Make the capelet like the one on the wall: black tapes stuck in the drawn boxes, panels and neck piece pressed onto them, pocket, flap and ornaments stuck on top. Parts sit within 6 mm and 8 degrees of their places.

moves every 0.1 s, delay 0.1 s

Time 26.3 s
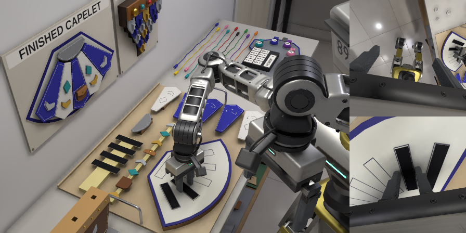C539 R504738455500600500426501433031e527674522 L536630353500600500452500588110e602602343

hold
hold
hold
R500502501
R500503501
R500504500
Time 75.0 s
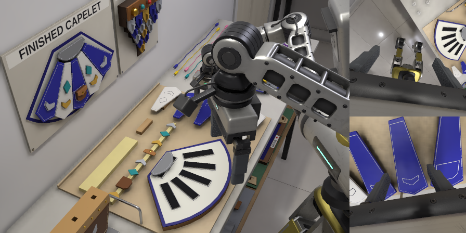C539 R528735551500600500412500547076e595653546 L520630378500600500479500598110e581601349

R499505500
R499510500
R499512500
R500510500
R500506500
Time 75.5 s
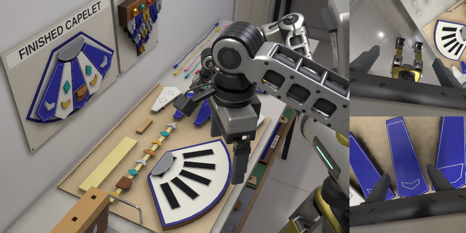C539 R528740551500600500412500547076e593654546 L520630378500600500479500598110e581601349

R500503500
hold
R500500500499501500470
hold
R500500501500500500500
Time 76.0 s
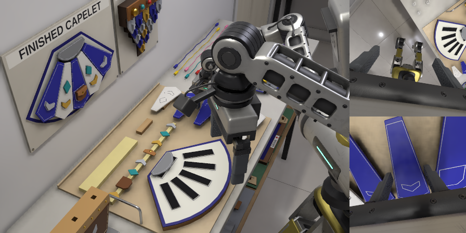C539 R528740551500600500412500548057e592654546 L520630378500600500479500598110e581601349

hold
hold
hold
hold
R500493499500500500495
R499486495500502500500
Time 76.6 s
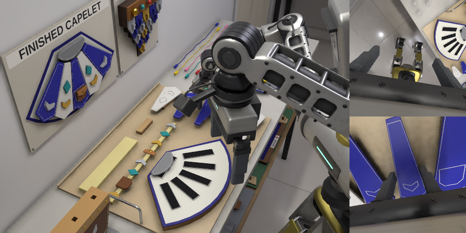C539 R528740551500600500412500547049e592654546 L520630378500600500479500598110e581601349

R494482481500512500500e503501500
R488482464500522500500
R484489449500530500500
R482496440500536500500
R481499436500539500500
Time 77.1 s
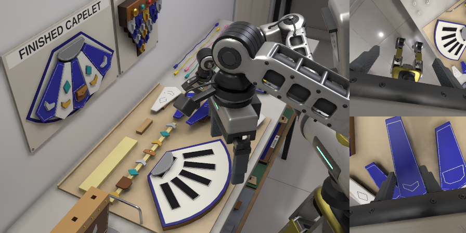C539 R522732533500600500435500576052e588656546 L520630378500600500479500598110e581601349

R481500436500540500500
R481501436500540500500
R481500436499540500500
R481500436499540500500
R481500436500539500500e445531478
